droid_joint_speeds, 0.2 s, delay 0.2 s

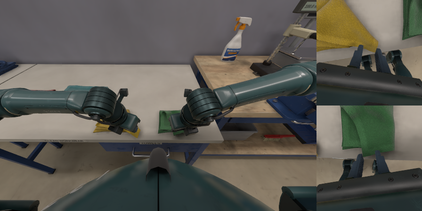R joints 101 36 -105 136 -108 77 90, 343 -88 883, 29 7 -95, 22 -97 0, 29. L joints 83 45 -88 138 -112 86 71, 347 112 882, 28 -11 -95, -37 -93 0, 30. Torso joints 325. Base. Head 0 46. Camera 110 0 1255, 70 0 -72, 0 -100 0

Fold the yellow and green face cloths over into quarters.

[0.03, 0.01, 0.02, 0.01, 0.05, 0.01, -0.02, 0.73, 0.07, 0.01, -0.01, 0.00, 0.07, -0.05, -0.03, 0.73, -0.013, 0.000, 0.000, 0.00, 0.00, 0.00]
